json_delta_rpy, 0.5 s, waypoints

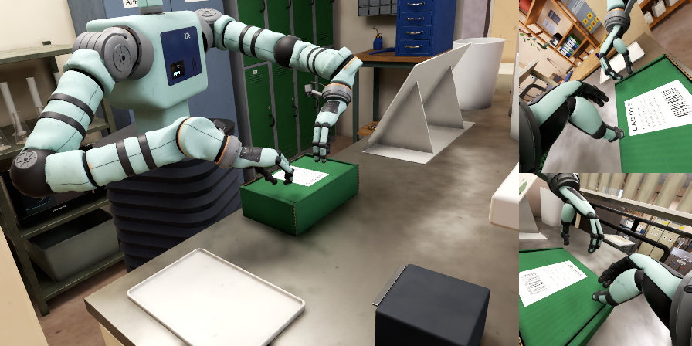R 414 -261 110, 25 48 -84, 97 -6 25, 16, tips 11 23 105, 18 52 105, 4 52 105. L 486 -171 134, -5 -13 -99, 2 99 -13, 54, tips 12 -6 105, 18 -73 105, 4 -73 106. Base. Camera 666 -988 456, -35 85 -39, 94 34 -9

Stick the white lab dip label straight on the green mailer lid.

{"right": {"position": {"x": -8.7, "y": -20.0, "z": 41.2}, "rotation": {"roll": -0.7, "pitch": 1.3, "yaw": 0.9}, "grip": 0.38, "thumb": {"thumb_x": 0.9, "thumb_y": -7.5, "thumb_z": -0.8}, "index": {"index_x": 0.0, "index_y": 11.4, "index_z": -0.1}, "middle": {"middle_x": 0.0, "middle_y": 10.9, "middle_z": 0.0}}, "left": {"position": {"x": 0.9, "y": 70.4, "z": 53.1}, "rotation": {"roll": 2.0, "pitch": 8.3, "yaw": 11.3}, "grip": 0.87, "thumb": {"thumb_x": 0.9, "thumb_y": 9.2, "thumb_z": 0.0}, "index": {"index_x": 0.0, "index_y": -8.8, "index_z": 0.1}, "middle": {"middle_x": 0.0, "middle_y": -8.6, "middle_z": 0.0}}, "base": {"forward": -0.1, "left": 0.0, "turn_left": 0.0}}
